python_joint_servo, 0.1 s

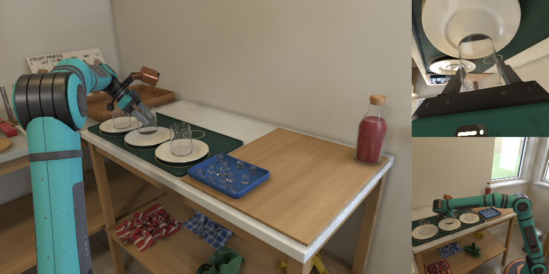R joints -45 19 83 -42 89 106, 699 431 95, 38 -56 -74, 83 56 0, 75. Camera -60 -451 500, 72 57 -40, 61 -79 -4
arm.servo_j([-0.787, 0.326, 1.443, -0.725, 1.545, 1.847])
arm.gripper.move(0.075)

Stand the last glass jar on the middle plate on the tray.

arm.servo_j([-0.790, 0.330, 1.447, -0.723, 1.540, 1.854])
arm.gripper.move(0.065)
